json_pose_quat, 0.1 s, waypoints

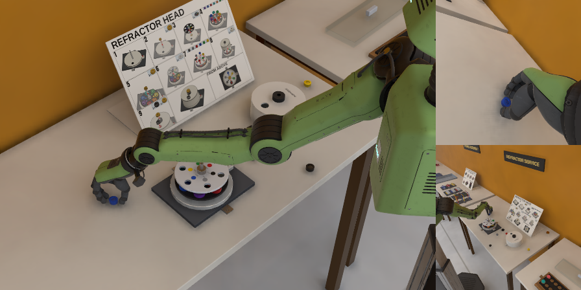R 698 -230 17, 0 0 -100, 99 -17 0, 30, tips 15 25 124, 24 69 125, 6 69 125, -10 41 66. Base. Camera 381 850 1286, 3 -71 -70, -100 -6 1
{"arm": {"position": [0.698, -0.230, 0.017], "rotation": [0.001, -0.765, -0.644, -0.001], "gripper": 0.030, "thumb": [0.015, 0.025, 0.124], "index": [0.024, 0.069, 0.125], "middle": [0.006, 0.069, 0.125], "ring": [-0.010, 0.041, 0.066]}, "base": [0.000, 0.000, 0.000]}

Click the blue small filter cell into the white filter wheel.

{"arm": {"position": [0.697, -0.230, 0.017], "rotation": [-0.001, -0.770, -0.638, 0.001], "gripper": 0.016, "thumb": [0.015, 0.031, 0.124], "index": [0.024, 0.060, 0.125], "middle": [0.006, 0.062, 0.125], "ring": [-0.010, 0.040, 0.066]}, "base": [0.000, 0.000, 0.001]}
